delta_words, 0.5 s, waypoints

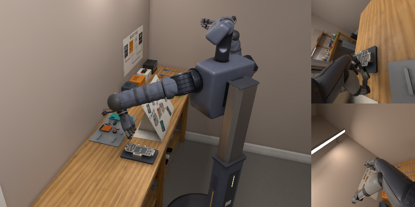R 330 502 1954, -99 -11 10, 11 -5 99, 96, tips 15 -12 123, 21 106 124, 4 106 125, -13 107 122, -28 104 102. L -117 1071 1453, 30 95 6, -29 3 96, 21, tips 17 -22 107, 17 -71 108, 6 -44 65, -10 -43 58, -22 -42 52. Base. Camera 1135, 2 50 87, 100 -4 0

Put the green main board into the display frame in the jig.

R right 0 tipaway 0 L right 20 near 43 tipaway 1 cw 20 tipright 8 close 15t500496499i501504499m500500501r500501501l500501501 B500500500
